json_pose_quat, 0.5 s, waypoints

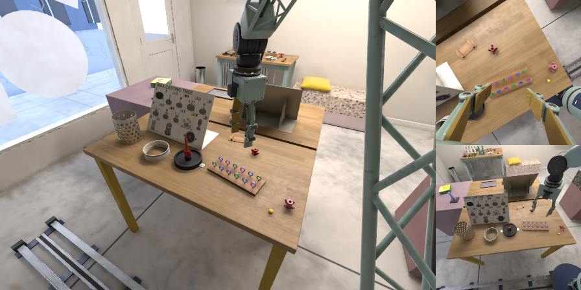R 711 130 229, 0 0 -100, -92 -39 0, 100. Base. Camera 67 212 651, 80 1 -59, 2 -100 0
{"arm": {"position": [0.711, 0.130, 0.229], "rotation": [0.000, -0.834, 0.551, 0.001], "gripper": 0.100}, "base": [0.000, 0.000, 0.000]}

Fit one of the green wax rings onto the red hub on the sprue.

{"arm": {"position": [0.687, 0.142, 0.190], "rotation": [-0.022, -0.865, 0.497, -0.067]}}
